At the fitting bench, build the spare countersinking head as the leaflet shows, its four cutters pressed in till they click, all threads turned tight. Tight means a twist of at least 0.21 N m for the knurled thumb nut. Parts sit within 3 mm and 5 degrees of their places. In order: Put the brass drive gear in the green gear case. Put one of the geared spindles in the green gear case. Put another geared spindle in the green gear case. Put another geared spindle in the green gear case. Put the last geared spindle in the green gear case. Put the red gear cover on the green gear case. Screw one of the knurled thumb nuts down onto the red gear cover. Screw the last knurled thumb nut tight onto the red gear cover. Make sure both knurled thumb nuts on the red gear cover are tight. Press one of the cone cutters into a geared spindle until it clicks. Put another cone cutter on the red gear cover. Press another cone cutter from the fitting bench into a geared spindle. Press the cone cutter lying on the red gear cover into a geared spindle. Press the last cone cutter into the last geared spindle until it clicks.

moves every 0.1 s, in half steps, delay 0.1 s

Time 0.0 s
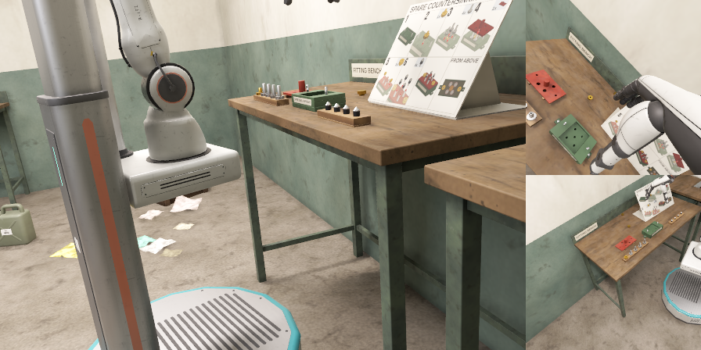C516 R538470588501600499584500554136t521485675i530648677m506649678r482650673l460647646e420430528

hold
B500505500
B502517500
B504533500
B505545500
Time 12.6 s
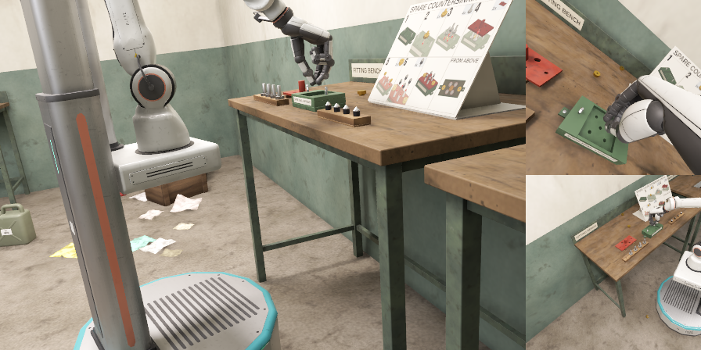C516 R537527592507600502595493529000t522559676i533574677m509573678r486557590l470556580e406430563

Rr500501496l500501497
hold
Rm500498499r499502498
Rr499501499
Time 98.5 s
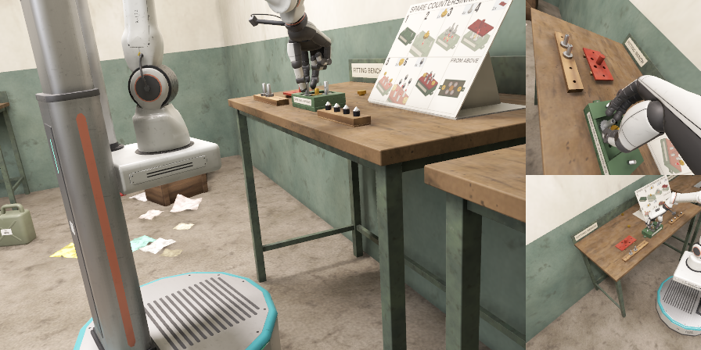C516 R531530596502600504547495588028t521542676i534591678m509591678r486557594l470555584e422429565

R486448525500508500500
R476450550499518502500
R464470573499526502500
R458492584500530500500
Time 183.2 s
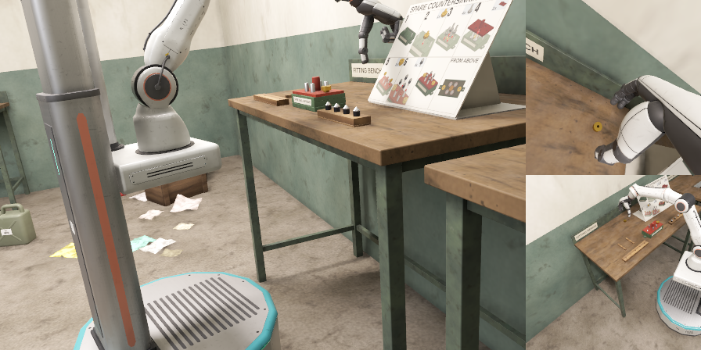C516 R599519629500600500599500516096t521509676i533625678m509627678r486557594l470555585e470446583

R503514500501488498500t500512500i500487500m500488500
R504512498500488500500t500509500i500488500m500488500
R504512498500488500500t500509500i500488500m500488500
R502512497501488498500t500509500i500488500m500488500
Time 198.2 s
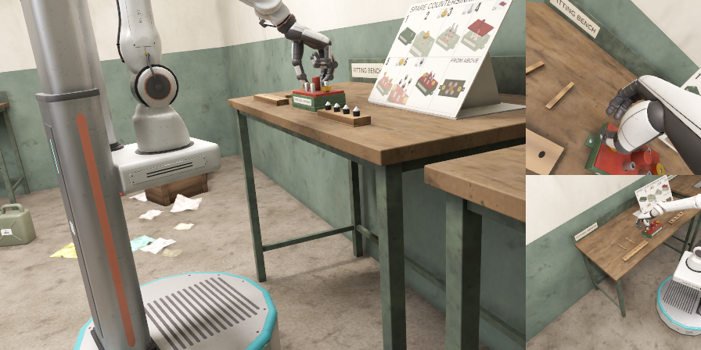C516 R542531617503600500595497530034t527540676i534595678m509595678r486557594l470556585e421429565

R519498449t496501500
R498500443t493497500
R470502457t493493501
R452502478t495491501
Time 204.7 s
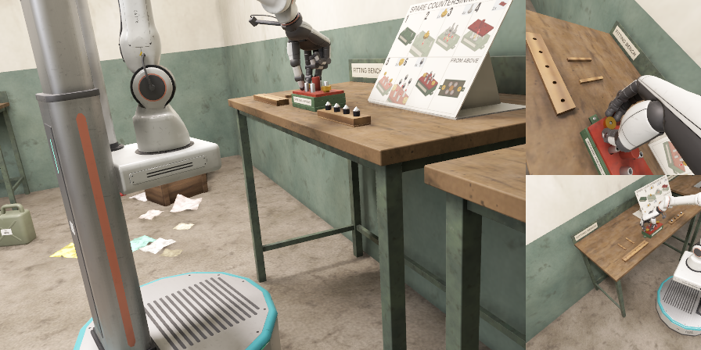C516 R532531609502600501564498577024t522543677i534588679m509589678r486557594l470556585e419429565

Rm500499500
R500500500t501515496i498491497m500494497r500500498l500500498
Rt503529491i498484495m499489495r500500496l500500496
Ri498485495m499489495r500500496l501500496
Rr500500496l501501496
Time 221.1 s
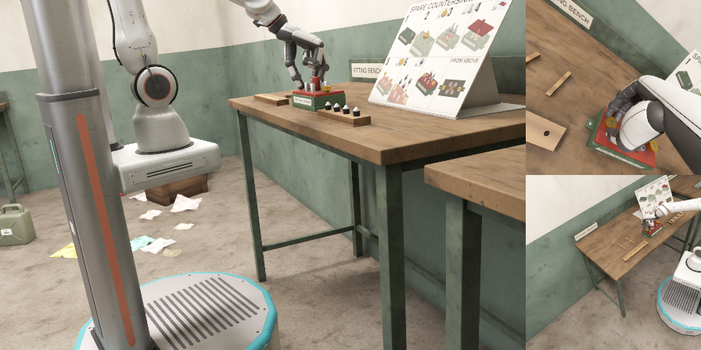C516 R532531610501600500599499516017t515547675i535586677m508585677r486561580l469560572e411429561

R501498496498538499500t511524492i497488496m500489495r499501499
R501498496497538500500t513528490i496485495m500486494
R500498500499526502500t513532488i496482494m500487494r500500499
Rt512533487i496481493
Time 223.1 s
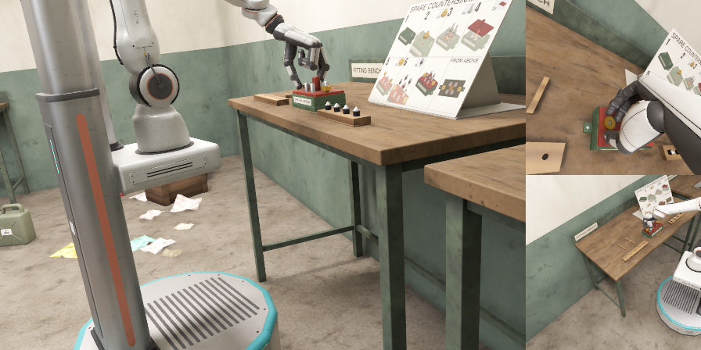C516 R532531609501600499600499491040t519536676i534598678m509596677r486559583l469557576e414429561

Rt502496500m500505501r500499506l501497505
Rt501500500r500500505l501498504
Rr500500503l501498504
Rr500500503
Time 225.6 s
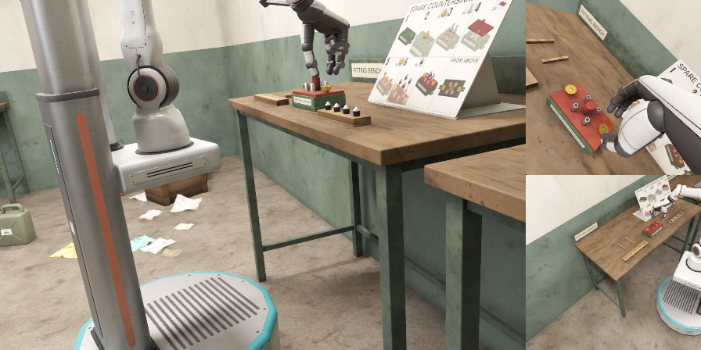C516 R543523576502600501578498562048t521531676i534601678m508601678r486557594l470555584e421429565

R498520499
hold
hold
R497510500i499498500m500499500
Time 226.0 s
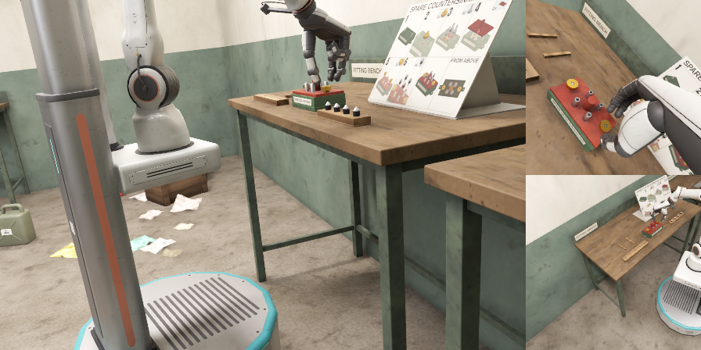C516 R543526576502600500578498563048t521531676i534601678m508601678r486557594l470555584e422429565

R497524500t500504500i499496500m500496500
R499528502i500496500
R500522500t500499500i500499500m500501500
R498514499t500506499i500496499m500497499r500500499l500501499
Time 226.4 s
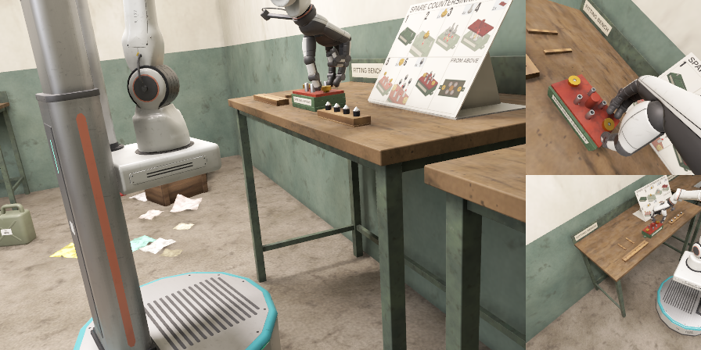C516 R543531576502600500578498563042t521534676i534598678m508598678r486557594l470555584e424429565

Rt500500501i500499500m500499500r499500500l501500500
Rt500504500i500497500m500498500
Rt501512498i499494499m500494499r500501497l501501497
Rt500499500i500501500m500500501r500500501l500500501
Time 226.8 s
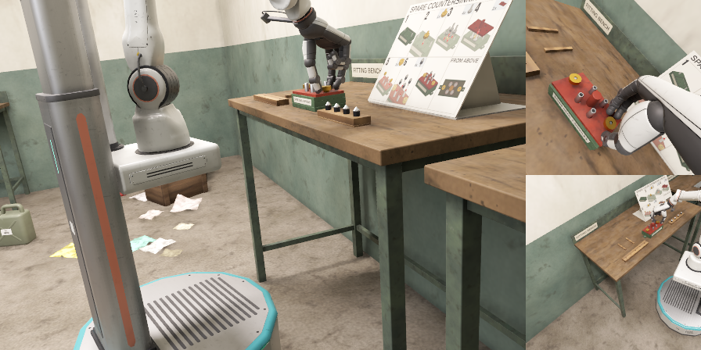C516 R542531576502600500578498563034t522539676i533594678m508596677r486557593l470556583e424429565

Rt500496501r500500501l500500501
hold
R502498501
hold
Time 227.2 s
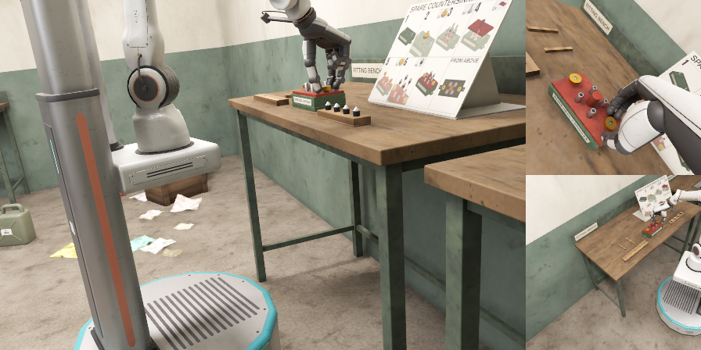C516 R543531576502600500578498563039t522536677i534596678m508597678r486557594l470555584e424429565

hold
hold
Rt500506500i500496501m500494500
Ri500496501
Rt500506500i500495500m500494500
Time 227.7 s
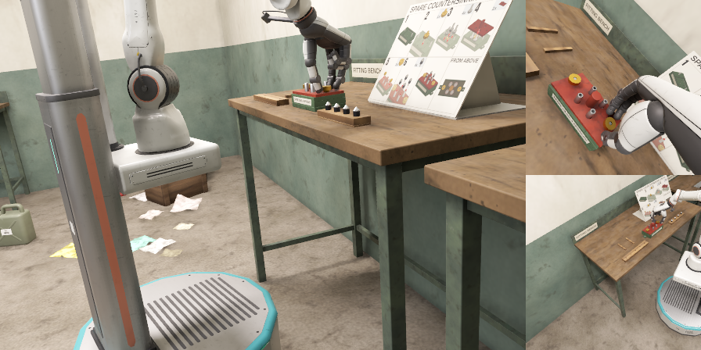C516 R543531576502600500578498563032t522540677i534594679m508592678r486557594l470555584e424429565

Rt500505499i500492499m500494499
Rt499500500m500494500
Rt500499500i500494500m500495500
Ri500501500m500499500
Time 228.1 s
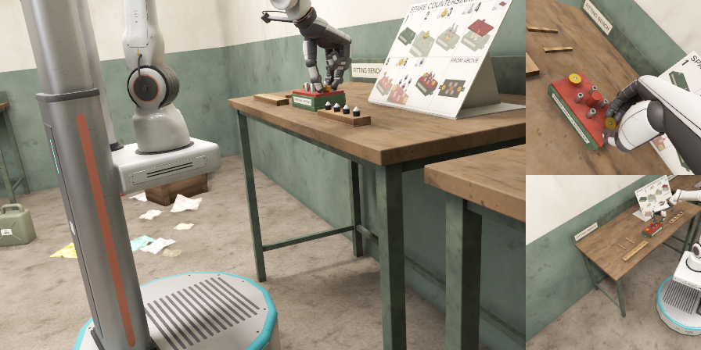C516 R543531576502600500578498563024t521541677i534587678m508586679r486557594l470555584e424429565

Rt501515496i499494498m500495497r500500498l501500499
Rt502529491i498487495m500488494r500500496l501500496
Rt503533489i497484495m500485493r500500496
Ri497485495r500500496l501501496
R499498502i497484495r500500496l501501496
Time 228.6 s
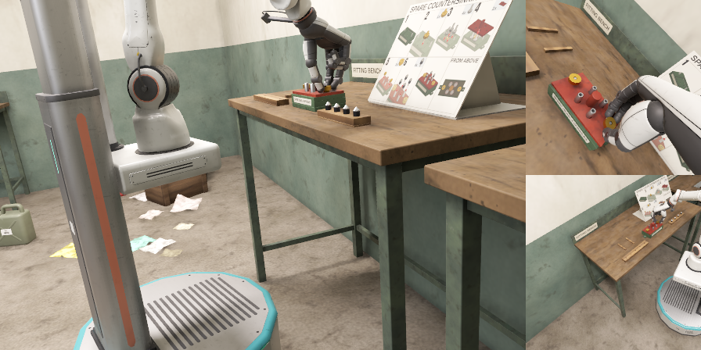C516 R543531576502600500578498563020t521544676i534586678m509585677r486557590l470556581e424429565

Rt503526492i498487496m499488495r500501496
Rr500501496l500501497
Rt504530490i497486495m499486494r500501496l500501497
R499498502500510500500t505535487i497483494m499484493r500501496l500501497
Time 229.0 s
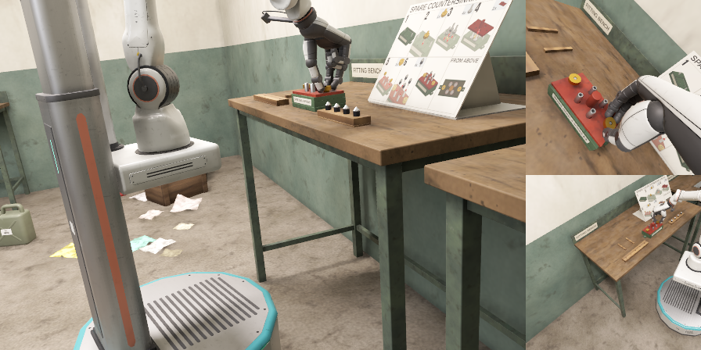C516 R543531576502600500578498563019t521544676i534585678m509585677r486558585l470557577e424429565

R499500502500528500500t505537486i497482493m499483492r500501496l500501497
R499500502499540502500
R497500500499542502500m500484493r499502498l500501498
R498500499498542499500l500501499
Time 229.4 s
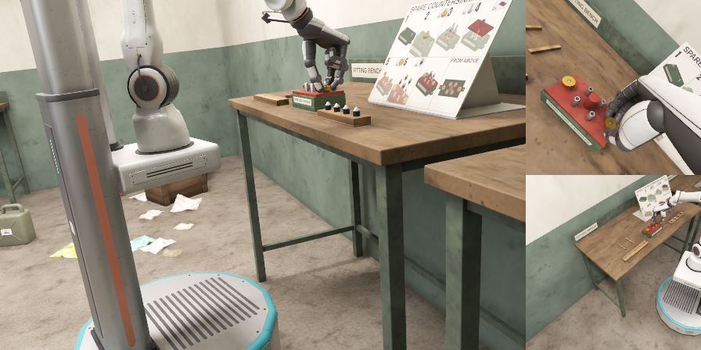C516 R543531576501600500589499545018t518544676i535584677m508584677r486558581l469558573e418429565

R498500499498542499500
R498500499497538500500t510536486m499483492r500502499
R498500499497536500500
R498502499497536500500
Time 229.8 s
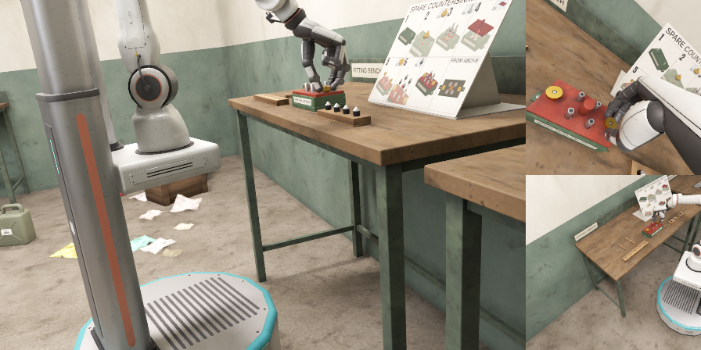C516 R543531576501600499598499518018t517545676i535584677m509585678r486561580l469559572e414429565

R498500499500536500500t512536486i495483494m498482491
R498500499500534500500
R500500497497524500500t513535487m499481491
R500500497497510500500
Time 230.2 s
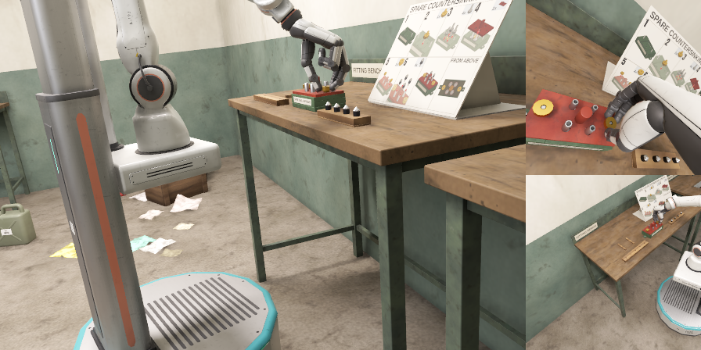C516 R542531576501600499600498493017t517546675i534585678m507585677r486561579l469559572e412429564

Rt513535486i496481492m500484492
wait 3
Rt508521493i497488496m500491496
Rt501504499i499498499m500498499
Rt500499500i500501500m500501500
Rt500499500i500501500m500501500
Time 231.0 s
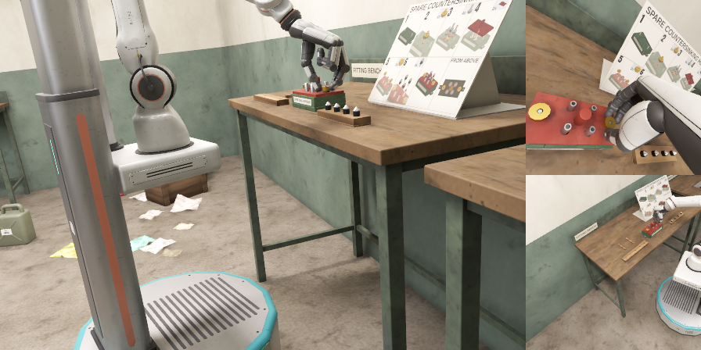C516 R542531576501600498600499491020t517545676i535587678m508585677r486561579l469559572e412429564

Rt501499500i500502500m500502500
Rt501498500i500502500m500502500
Rt502493500i499507500m500509500r500498503l501498503
Rt503493501m501510501r500499505l500499505
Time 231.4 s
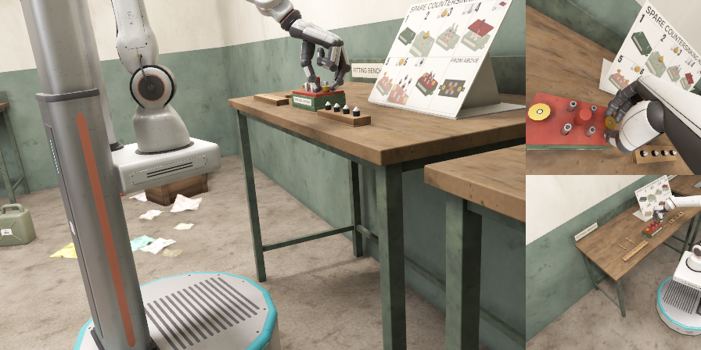C516 R542531576501600498600499491027t518541676i535591678m508588677r486561580l469559573e413429564

Rt503496501r500496506l501497508
Ri499501500m501502501r500498508
Rt501501500r500500505l500500504
Rt501501500r500501505l501500502
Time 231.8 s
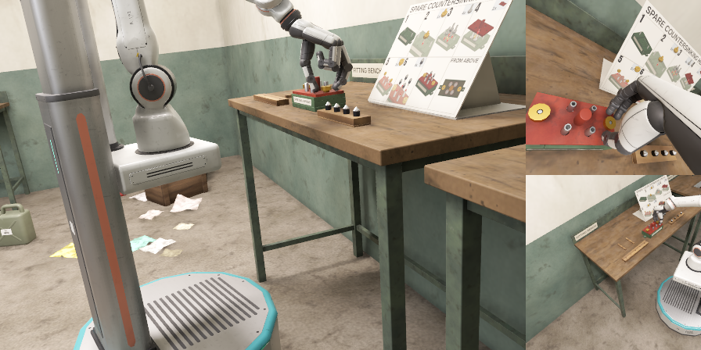C516 R542531576501600498600499491037t521537677i534595678m509595678r486558589l469556581e413429564

R500500500500494500500r500500503l501500502
R500500500502482501500r500500503l501500502
R500500500502470501500r500499502l500500502
R498500499501466498500r500499502l500499502
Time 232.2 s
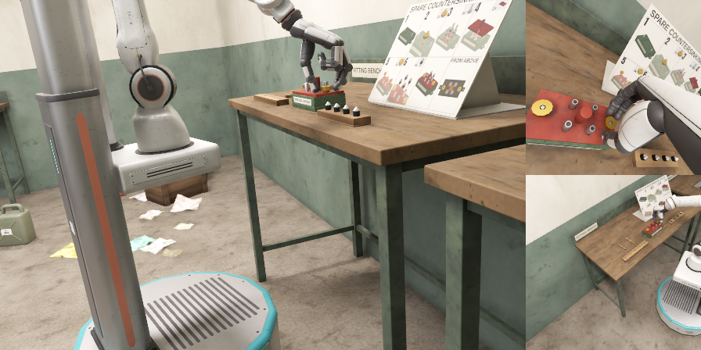C516 R542531576501600499600500503035t522538677i534595678m509595678r486558593l470556583e413429565

R498498499501466498500
R498498499501466498500
R500500500503464500500
R500500500503460500500
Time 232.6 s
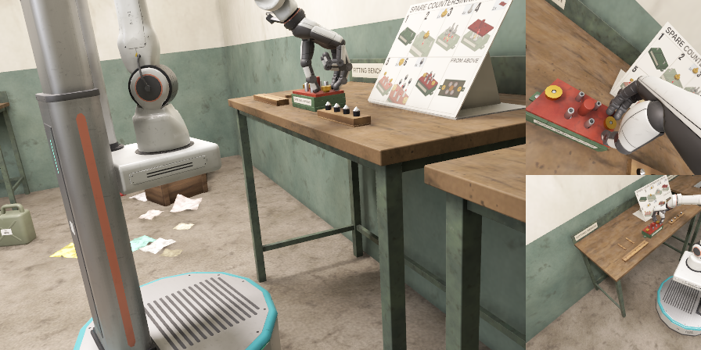C516 R542531576501600499596499529035t522538677i534595678m509595678r486557594l469555585e415429565

R502498501503458500500
R500498500501458498500
R501498498501458498500
R501498498503470500500
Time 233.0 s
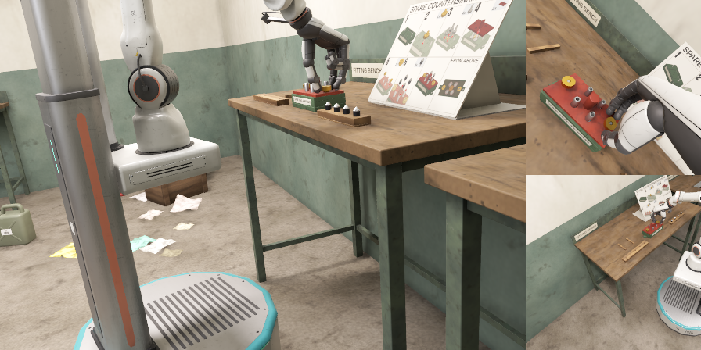C516 R543531576502600499582498558035t522538677i534595678m509595678r486557594l469555585e422429565

R500498500502486501500
hold
hold
Rm500499500
Rt500505500i500496500m500495500
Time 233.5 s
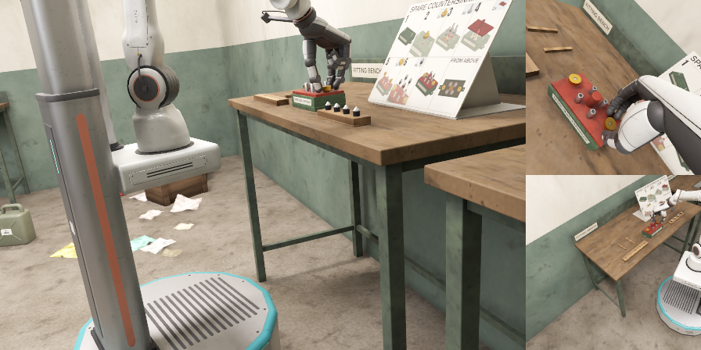C516 R543531576502600500578498562035t522538677i534595678m509595678r486557594l469555585e424429565

Rm500495500
Ri500496500m500495500
Rt499500500i500495500m500495500
Rm500495500
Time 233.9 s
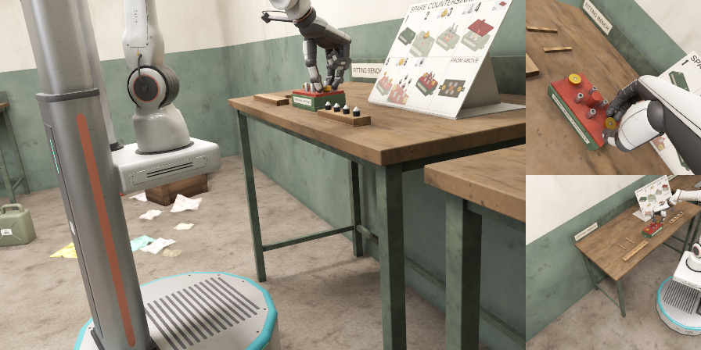C516 R543531576502600500578499562026t522542677i534590678m509589678r486557594l469555585e424429565

Rt500499500i500495500m500494500
Ri500495500m500499500
Ri500495500
Rt501509498i499497499m500495498r500500499l501500499
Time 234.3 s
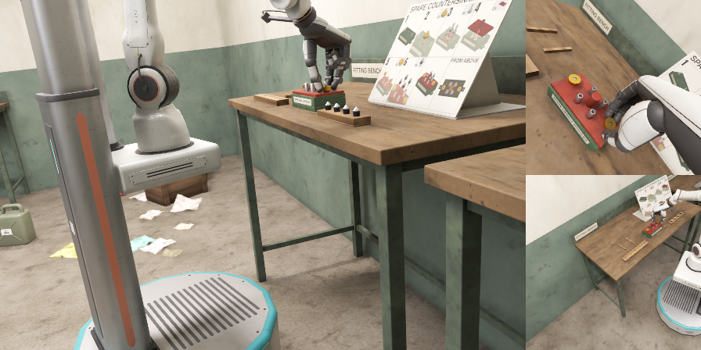C516 R543531576502600500578498562023t521541677i534585679m509586679r486557594l469555585e424429565

R498500499t502522494i498491496m500488495r500500496l501501497
Rt503534488i497485494m499483492l501501496
Rt502526492i498488496m499486494r500500496l501501496
Ri498488496r500500496l501501496
Rr500500496
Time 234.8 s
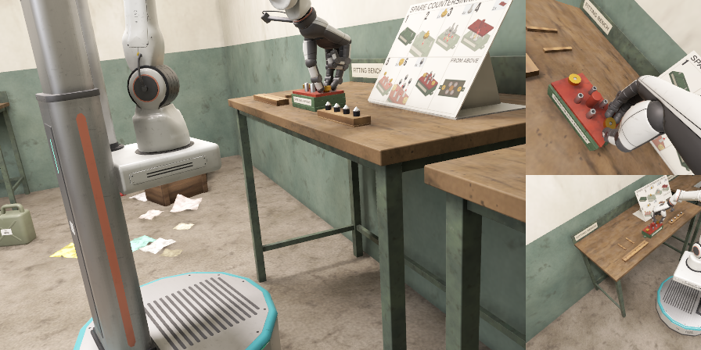C516 R543531576502600500578498562019t522544676i534585678m509584678r486557589l470556580e424429565

Rr500501496l500501497
Rr499501496l500501497
hold
R500500500500510500500r499501496l500501497
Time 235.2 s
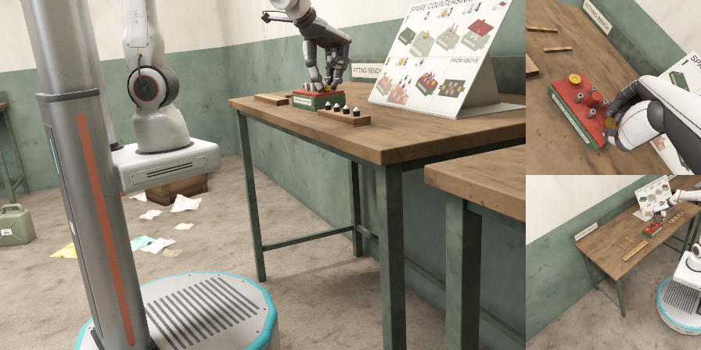C516 R543531576502600500578498562019t522544676i534585678m509584678r486558584l470558576e424429565

R498500499500528500500
R498500499499540502500l500501497
R498500499499542502500r500502498
R498502499498542499500t506530489i497486495m499483492
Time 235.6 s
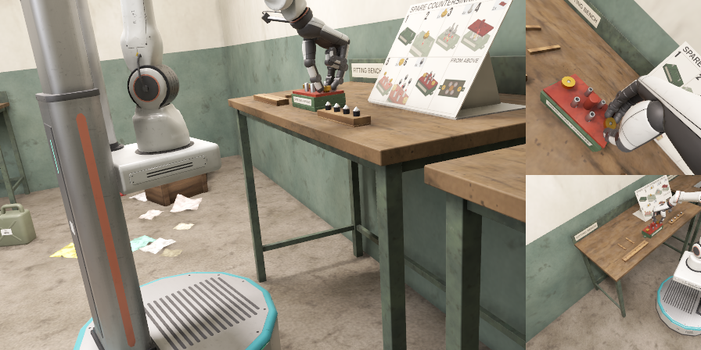C516 R543531576501600500590499544019t518544676i534584677m509585678r486558581l469559573e418429565

R497502498498540499500t508534487i497485494m499480490r500502499
R497500498499538502500t510535487i496484494m499480490
R500500497499538502500t512534487m499479490
R500500497497536500500
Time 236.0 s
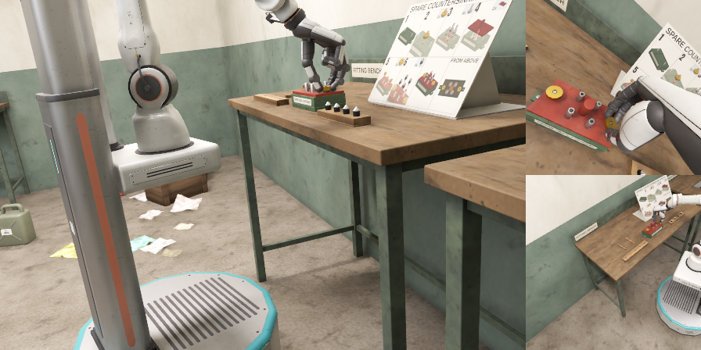C516 R542531576501600500599499517017t515546675i535584677m509585678r486560580l469559572e414429565

R500500497497536500500
R500500497497536500500t514534487i496483493
R498500499500524500500
Rt515534487i496481492m500483491
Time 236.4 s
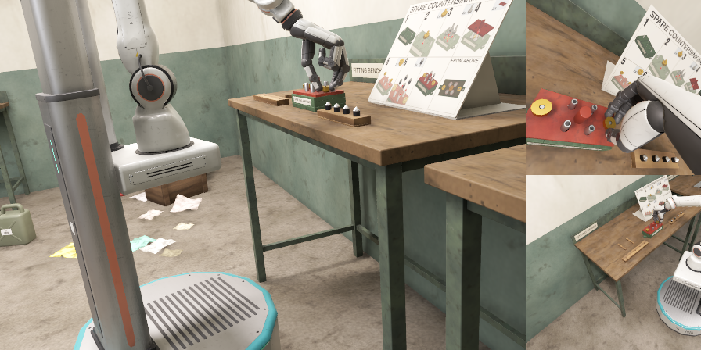C516 R543531576501600499600498493016t515546675i535585678m508582677r486560580l469559572e412429564

hold
Ri495479492m500487494
hold
Rt514534487i495478492
Rt512527491i496482494m499489495
Rt505511497i498493498m500496498
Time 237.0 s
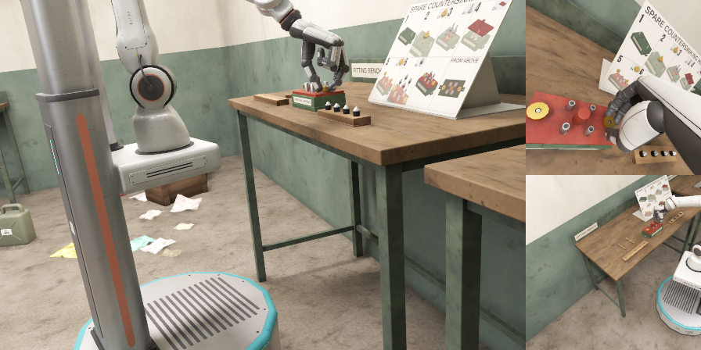C516 R542531575502600499600498492016t517546675i535587678m508581677r486560580l469559572e412429564

Rt500499500i500501500m501500500
Rt500499500m500501500
Rt500499500i500502500m500501500
Rt501498500i500502500m500502500
Rt502495500i500505500m501506500r500499501l500499501
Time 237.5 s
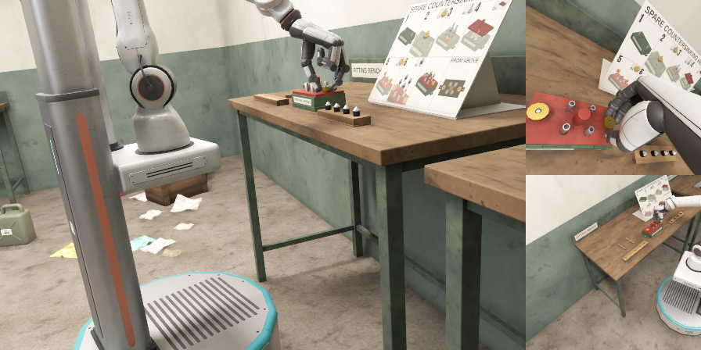C516 R542531575501600499600498491021t516543675i535589678m508583677r486560580l469559572e412429564

Rt504494500i499505499m501511500r500500505l501498505
Rt504497501i499503500m500511500r500498505l500498504
Rt503500501i499500500m500507501r500498510l501498508
Rm500501501l500499505
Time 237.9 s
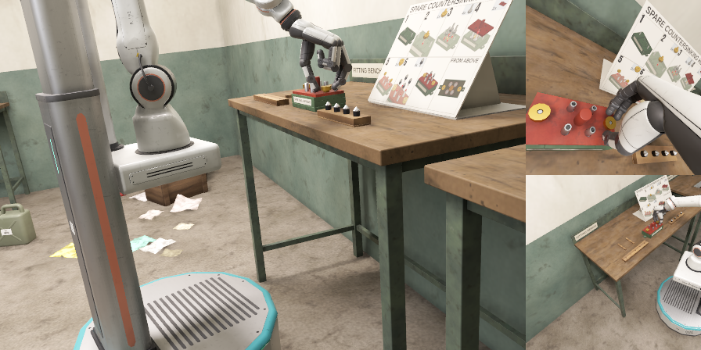C516 R542531576501600499600499491034t520539676i534594678m509595677r486558586l469557577e413429564

Rr500499506l500500504
Rm500498500r500500503l501500502
Rr500500503l501500502
R500498500l501500502
R500484500l500500502
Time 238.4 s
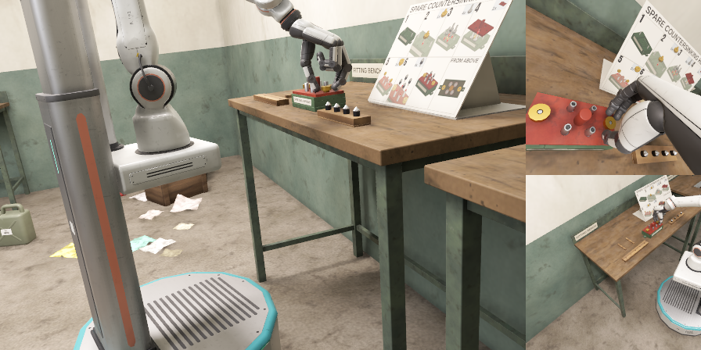C516 R542531576501600499600499491032t521540676i534593678m509593678r486557593l470556583e413429564

R500466497l500499502
R496452482
R492452461
R490474434500502497500
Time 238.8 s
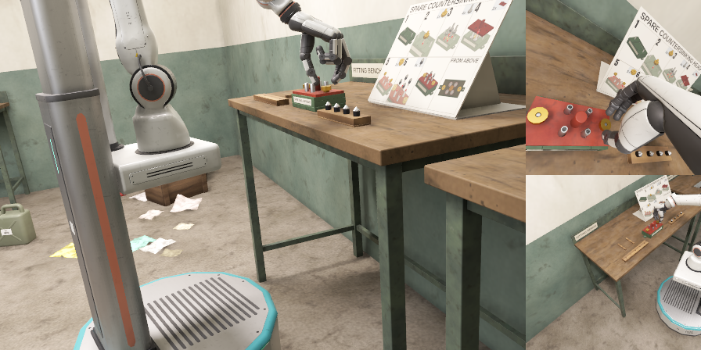C516 R542524573501600499600498491032t521540676i534593678m509593678r486557594l469555585e408430565

R488506415
R485522402500502497500
R487522402500502497500
R485522408
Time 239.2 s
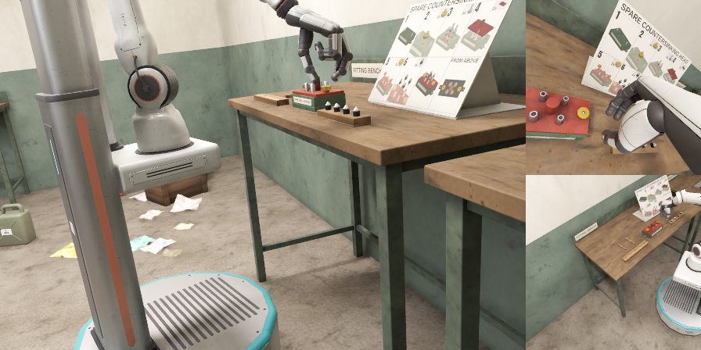C516 R539525555503600499599497490032t521540676i534593678m509593678r486557594l469555585e407430568

R488522417498502499500
R491526443
R495528471
R497520490
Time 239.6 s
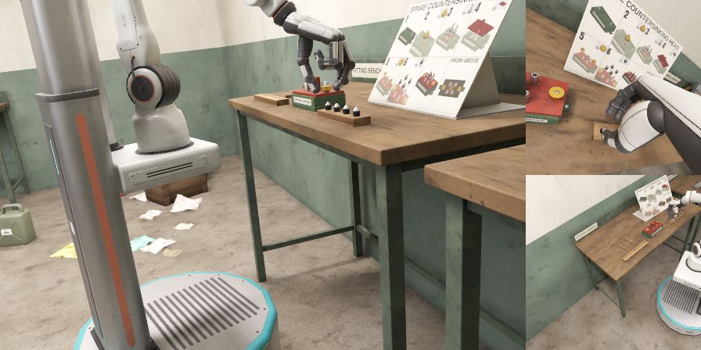C516 R538530540504600500599496489032t521540676i534593678m509593678r486557594l469555585e410429569

hold
R499500502498500499500
R499500502
hold
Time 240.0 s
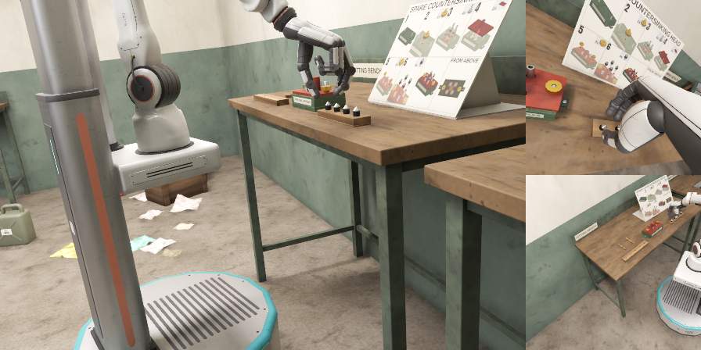C516 R537532539505600499599495489032t521540676i534593678m509593678r486557594l469555585e410429569

R500502500
R500514500
R500530500
R500538500
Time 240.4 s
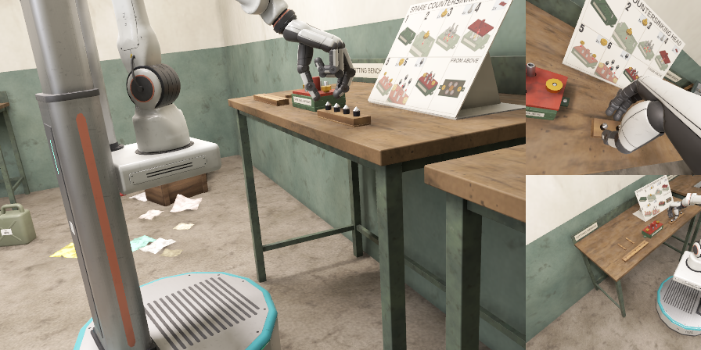C516 R537535539504600499599495489032t521540676i534593678m509593678r486557594l469555585e412429568

R500534500
R498520499
hold
hold
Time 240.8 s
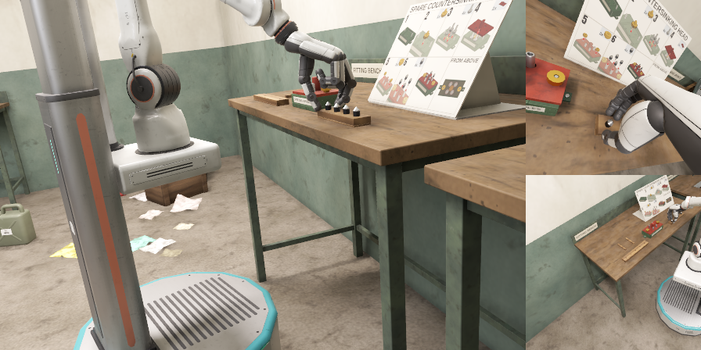C516 R537539539505600499599495489032t521540676i534593678m509593677r486557594l469555585e414429567

hold
R499498502
R499496502
R500496500
hold
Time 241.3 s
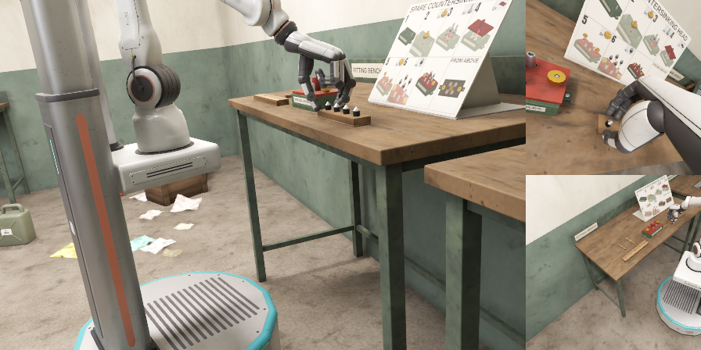C516 R537539539505600499599495489032t521540676i534593678m509593678r486557594l469555585e414429568

R500498500
hold
Rt500502500i500497500m500497500
Rt500504500i500495500m500495500
Rt500504500i500495500m500495500
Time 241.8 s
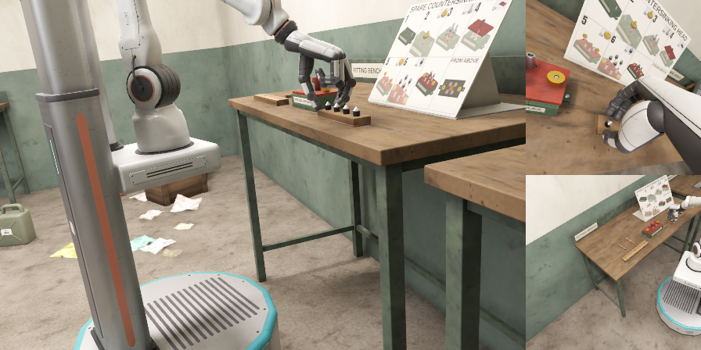C516 R537539539505600499599495489028t521541676i534590678m509591678r486557594l469555585e414429568

Rt500504500i500495500m500495500
Rt500504500i500495500m500495500
Rt500504500i500495500m500495500
Rt500504500i499495500m500495500
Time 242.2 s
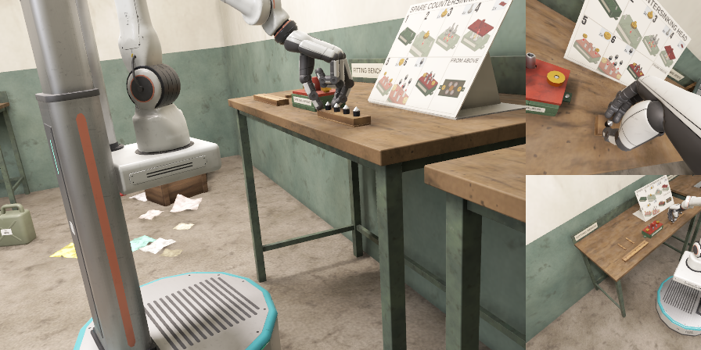C516 R537539539505600499599495489016t521546677i534584678m509584678r486557594l469555585e414429568

Rt500499500i499495500m500495500
Ri500494500m500495500
Ri500494500m500495500
Ri500500499m500495500
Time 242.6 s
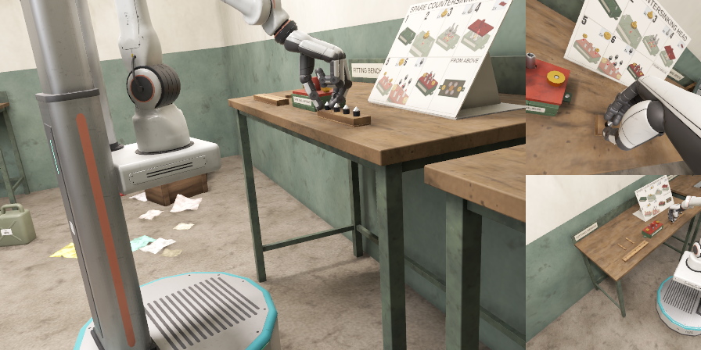C516 R537539539505600499599495489011t521545677i534578679m509578678r486557594l469555585e414429568

Rt500502500i500498499m500499500
Rt501506499i499497499m500499499r500500498l501500499
Rt501509498i499495499m499498498r500500496l501501496
Rr500500496
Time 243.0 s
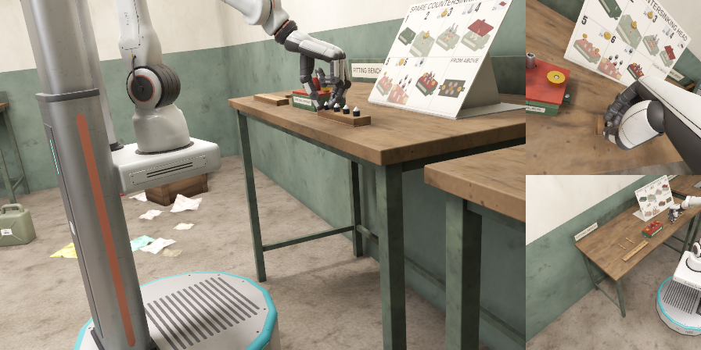C516 R537539539505600499599495489008t521547677i534577678m509576677r486557592l470556583e414429568

Rt501509498i499495499m500497499r500500496l501501496
Rr500500496l501501496
Rr500500496
Ri499495498r500501496l500501497
